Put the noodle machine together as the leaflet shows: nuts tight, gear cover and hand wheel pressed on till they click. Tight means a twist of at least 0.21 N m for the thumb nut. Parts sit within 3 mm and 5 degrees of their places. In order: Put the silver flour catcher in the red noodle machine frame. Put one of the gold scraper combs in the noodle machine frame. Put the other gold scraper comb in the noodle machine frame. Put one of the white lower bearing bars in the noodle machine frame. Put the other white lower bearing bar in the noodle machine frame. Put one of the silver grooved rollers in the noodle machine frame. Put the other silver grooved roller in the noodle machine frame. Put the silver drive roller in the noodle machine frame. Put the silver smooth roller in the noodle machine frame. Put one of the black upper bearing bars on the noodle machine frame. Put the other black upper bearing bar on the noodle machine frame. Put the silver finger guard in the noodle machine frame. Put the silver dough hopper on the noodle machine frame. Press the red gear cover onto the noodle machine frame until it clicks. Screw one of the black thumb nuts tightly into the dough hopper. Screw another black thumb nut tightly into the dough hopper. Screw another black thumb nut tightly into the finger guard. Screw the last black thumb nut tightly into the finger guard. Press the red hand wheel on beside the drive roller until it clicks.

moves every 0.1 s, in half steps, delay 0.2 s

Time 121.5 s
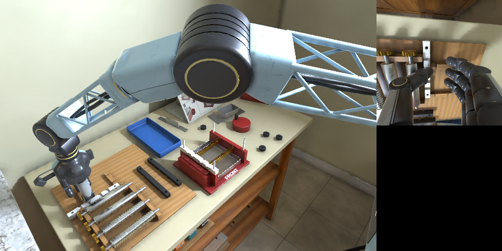C537 R412669384493599508429490570028t500473676i530524678m500525678r470524678e513543347

R484474480t500500499
R476480466t500502499
R469492453498500498500
R478506446495500494500
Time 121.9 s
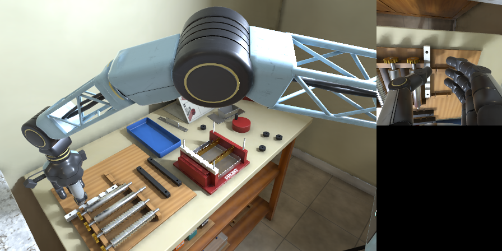C537 R408665379492599508429489570030t500471676i530524678m500525678r470524678e513544345

R495512450493500493500
R502508466493500495500t500501500
R504504483496500496500
R502502496
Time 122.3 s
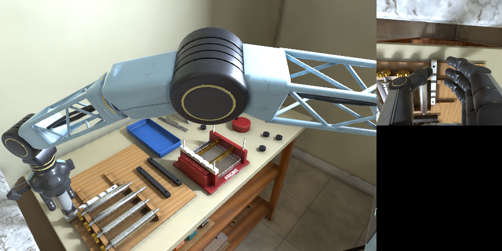C537 R406667369497600504429495570029t500472676i530524678m500525678r470524678e512551343

hold
hold
hold
hold
R501496510502500504500
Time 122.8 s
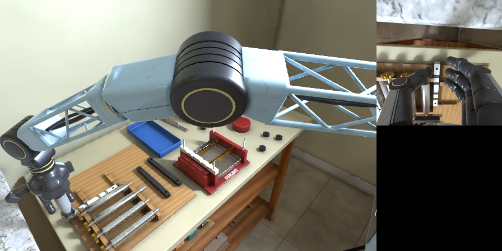C537 R406667368497600503429496570029t500473676i530524678m500525678r470524678e512551343

R503492524505500506500
R513490545507500505500
R525494560505500506500
R535498565502500504500e511456513
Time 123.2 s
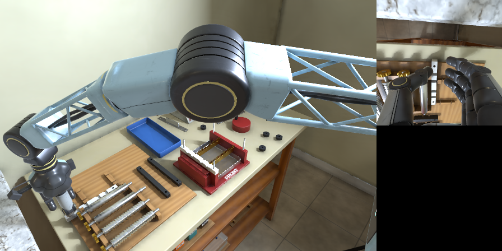C537 R407666373495600506429492570029t500473676i530524678m500525678r470524678e512547344

R545502564
R549506559
R546510551
R529514531
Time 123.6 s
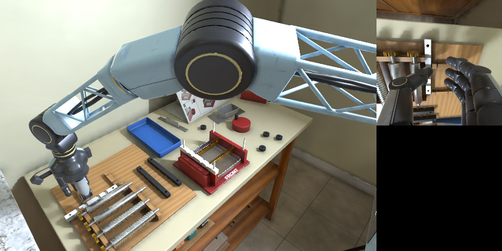C537 R416666386493599507429490570029t500473676i530524678m500525678r470524678e515538348

R513520511
R502520502
R498512498
R493510495
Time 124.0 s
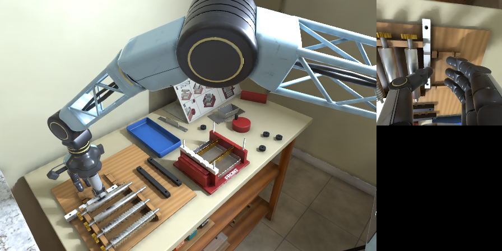C537 R419669390493599507429490570028t500473676i530524678m500525678r470524678e515537350

R487510487
R480510480
R477508476
R477508476
